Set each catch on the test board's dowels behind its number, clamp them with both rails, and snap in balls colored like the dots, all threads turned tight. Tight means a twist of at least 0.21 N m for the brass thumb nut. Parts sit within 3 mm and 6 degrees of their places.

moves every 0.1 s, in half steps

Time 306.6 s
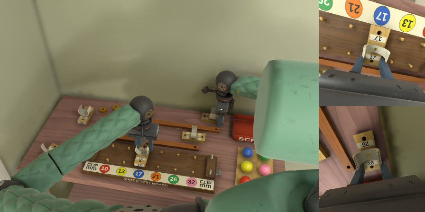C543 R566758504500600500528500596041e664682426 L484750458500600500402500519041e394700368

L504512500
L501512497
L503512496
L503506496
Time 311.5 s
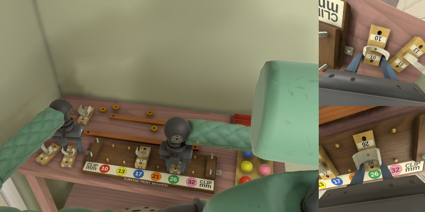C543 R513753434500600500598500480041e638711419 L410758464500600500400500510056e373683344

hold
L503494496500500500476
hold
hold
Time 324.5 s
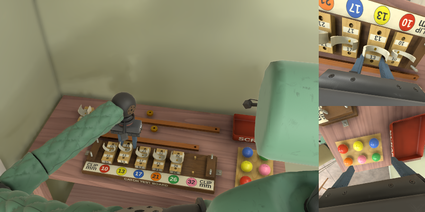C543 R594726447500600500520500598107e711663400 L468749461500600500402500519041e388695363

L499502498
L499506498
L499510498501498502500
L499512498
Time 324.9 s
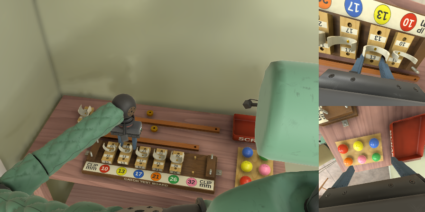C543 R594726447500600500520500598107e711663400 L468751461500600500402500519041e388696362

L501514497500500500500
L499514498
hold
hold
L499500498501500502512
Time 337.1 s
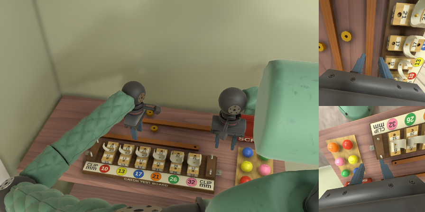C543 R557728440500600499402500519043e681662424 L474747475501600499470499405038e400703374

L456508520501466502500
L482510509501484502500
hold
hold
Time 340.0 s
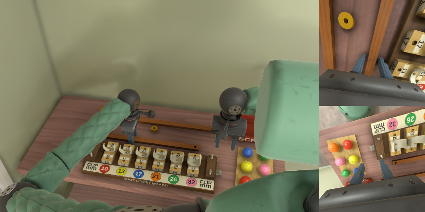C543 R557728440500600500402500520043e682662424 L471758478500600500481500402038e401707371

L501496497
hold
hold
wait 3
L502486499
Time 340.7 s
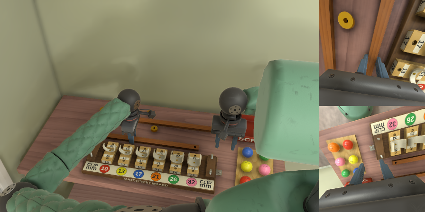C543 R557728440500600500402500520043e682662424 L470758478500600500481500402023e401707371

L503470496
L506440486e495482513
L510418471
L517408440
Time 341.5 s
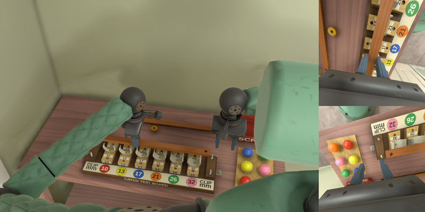C543 R557727440500600500402500520043e682662424 L478736451500600501481501402023e391701363

L527500411
L518510442
R502498499 L511518472
L505522488
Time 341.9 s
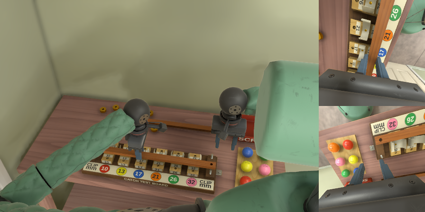C543 R557728440500600499402500520043e682662424 L481739441500600500481500402023e388702356

L504518496
hold
L501500497
hold
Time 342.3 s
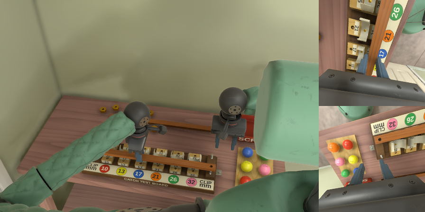C543 R557728440500600499402500520043e681662424 L481741441500600501481501402023e389703356

hold
hold
L504502498499498498500
L504506498
L503512496
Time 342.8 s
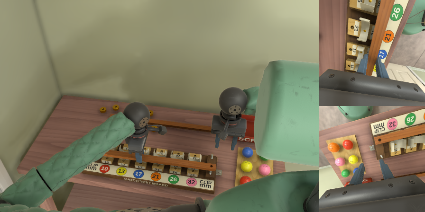C543 R557728440500600500402500520043e681662424 L481743441501600500481500402023e389703355

L501516497
L501518497
L504518498
L504516498
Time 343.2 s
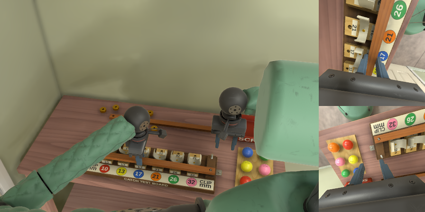C543 R557728440500600500402500520043e681662424 L481747440501600500481500402023e389705354

L502516499
L501510497
hold
hold
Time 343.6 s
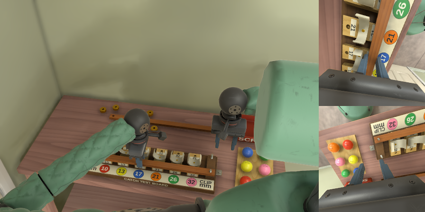C543 R557728440500600500402500520043e681662424 L481749440501600500481500402023e389706353

hold
L503498496498500501510
L504498498498500501506
hold
hold
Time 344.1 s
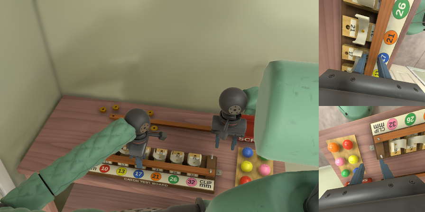C543 R557728440500600499402500520043e681662424 L481749440501600499481499402032e390706354

L501490497
L501478497
L501460497
L502440499
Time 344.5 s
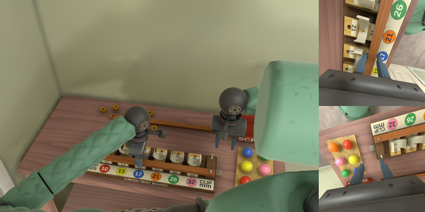C543 R557728440500600500402500520043e681662424 L481745440500600499481499402029e389705354

L503442505
L505462515e510492529
L512484539e523502542
L518494572e542510562
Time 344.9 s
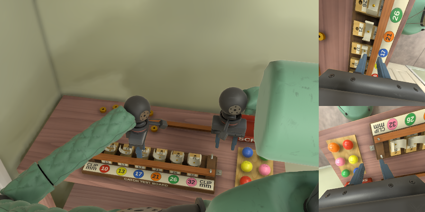C543 R557728440500600500402500520043e682662424 L482737445501600499481500402029e391703360

L524498598e559514578
L529496617e569510591
L530496624503500501503
L530496624
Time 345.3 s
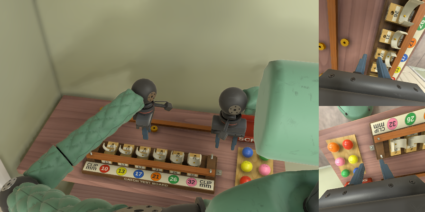C543 R557728440500600499402500520043e681662424 L487738469501600499481499402029e403704376

L529502622
L530516624
L526534610e580494576
L521546588
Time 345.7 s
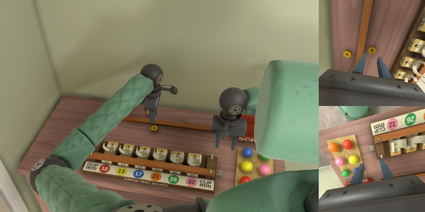C543 R557728440500600500402500520043e681662424 L492740492501600499481499402032e419704393

L512542556
L507530528
L500514509
hold
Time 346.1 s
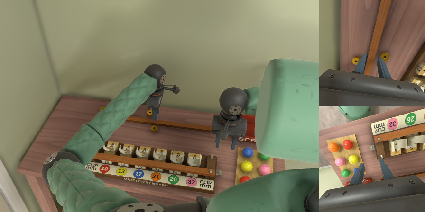C543 R557728440500600499402500520043e682662424 L495749502500600499481500402032e425705397

hold
hold
hold
hold
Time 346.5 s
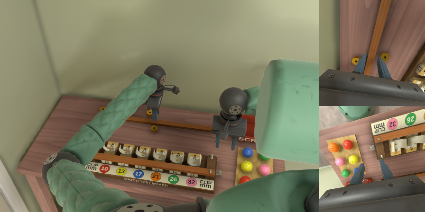C543 R557728440500600499402500520043e682662424 L495749502500600500481500402032e425705397

hold
hold
L499496498
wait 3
L500506496
L500516496
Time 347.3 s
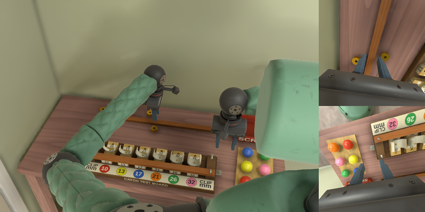C543 R557728440500600499402500520043e682662424 L495750502500600500481500402032e425705396

L500528496
L501536497500502500500
L501532497
L501520497
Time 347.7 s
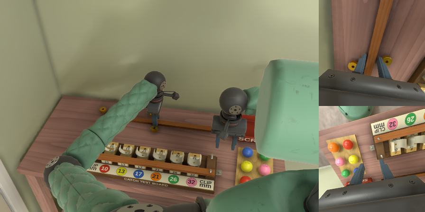C543 R557728440500600500402500520043e682662424 L495757502500600500480500402032e426707395

L499508498
L499502498
hold
L501496497500500500482
L501496497
hold
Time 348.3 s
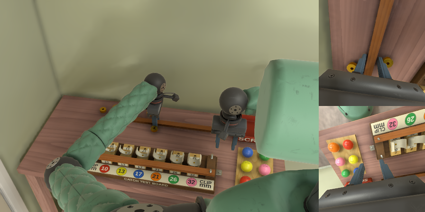C543 R557728440500600500402500520043e682662424 L495758502500600500480500402032e426708395

hold
hold
hold
hold
hold
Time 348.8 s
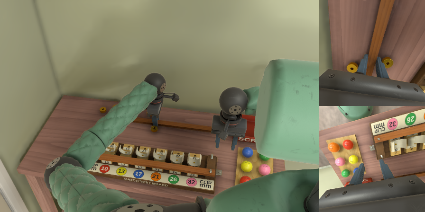C543 R557728440500600500402500520043e682662424 L495759502500600500480500402023e426708395

L501484497
L500466496
L496434482e489478510
L492414462e473474500
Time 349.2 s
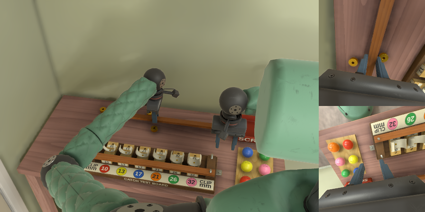C543 R557728440500600499402500520043e681662424 L494749500500600500480500402023e424706395

L482424428e456486475
L475450396e444502450
L470474372e432508431
L470490368e433508424
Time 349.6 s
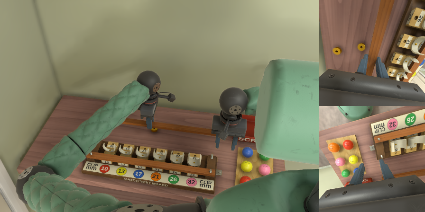C543 R557728440500600500402500520043e682662424 L489740477500600501480501402023e410704384

L470498376
L475500396
L486504431
L495508462
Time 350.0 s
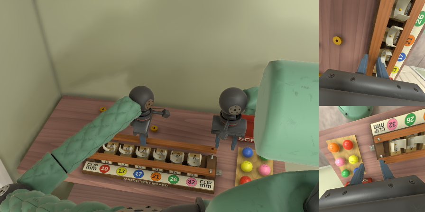C543 R557728440500600500402500520043e682662424 L484741459500600500480500402023e398705369

L502506486
hold
L503498496
hold
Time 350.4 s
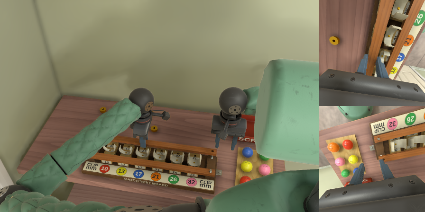C543 R557728440500600499402500520043e681662424 L484742458500600500480500402023e397705368

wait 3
L502496499
hold
hold
L504496498
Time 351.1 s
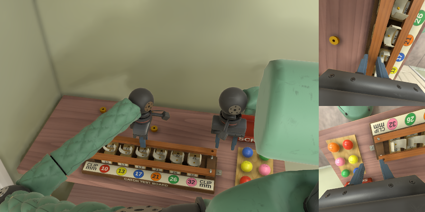C543 R557728440500600499402500520043e681662424 L484742458500600500480500402023e397705367

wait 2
L502496499
hold
L504498498
L505502497
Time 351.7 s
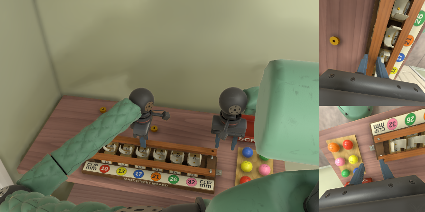C543 R557728440500600500402500520043e681662424 L484742458500600500480500402023e398705368

L506508499
L504514498
L502516499
L501518497
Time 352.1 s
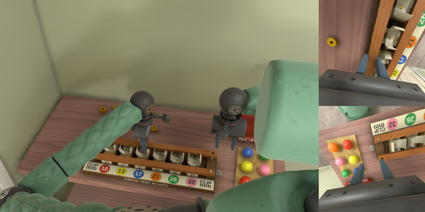C543 R557728440500600500402500520043e681662424 L484746458500600500480500402023e398707367

L502518499
L503518496
L503512496
hold
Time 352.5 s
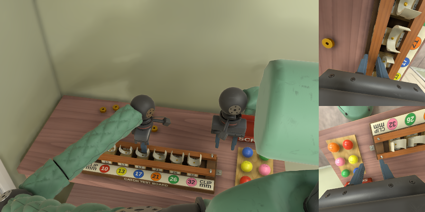C543 R557728440500600500402500520043e681662424 L484750458500600500480500402023e399708366

hold
L502498499500500500510
L502498499500500500506
hold
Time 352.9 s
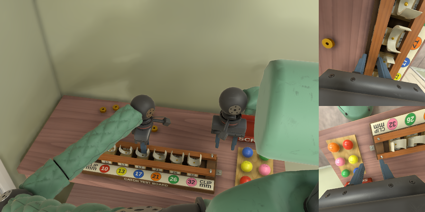C543 R557728440500600500402500520043e681662424 L484750458500600500480500402032e399708366

hold
L503494496
R495498503 L503482496
R486500512 L502470499
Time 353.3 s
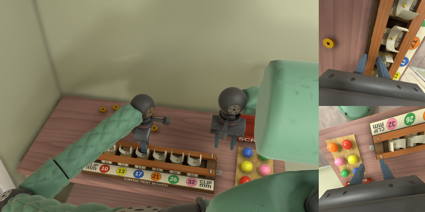C543 R556728440500600499402500520043e681662425 L485748458500600500480500402029e399708366

R461508530 L499468503e502488517
R437514549 L493474508
R415522567 L475484530
R404530577 L456494555
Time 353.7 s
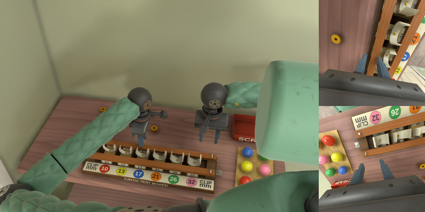C543 R541732453500600499402500520043e668664431 L481744463500600500480500402029e398705369

R399536579 L438498578
R397536580503500501500 L425496593
R397536580 L421494602
R401536580 L419494603503500501515e520476550
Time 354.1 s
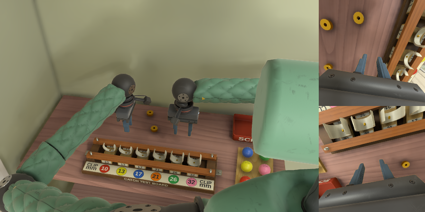C543 R519741470501600499402501520043e643669438 L465744484501600499480499402029e400701375

R401534580 L417494603e525472555
R399530579 L416494606e535474561
R409524572 L418496605e543474568
R425518560 L417498603
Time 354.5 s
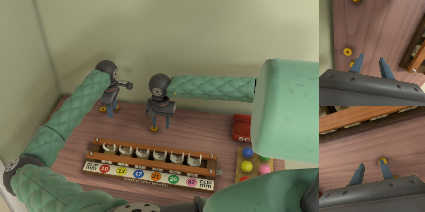C543 R498748487501600499402501520043e617671440 L446744507501600499480499402044e404695385

R454508538 L426506595
R478500518 L439514579
R496496506 L462518550
R500494500 L483514524
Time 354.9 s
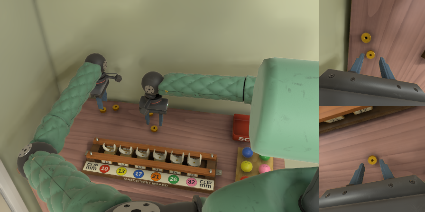C543 R493749491500600500402500520043e609672440 L435748522501600499480500402044e412691395

L492508506
hold
L502498499
hold
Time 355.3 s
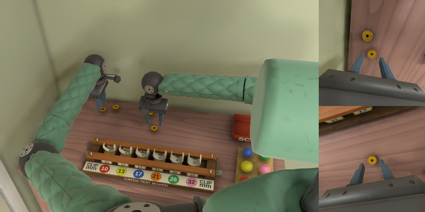C543 R493749491500600500402500520043e608671440 L434749522500600500480500402044e412691396

hold
hold
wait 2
L501496497
hold
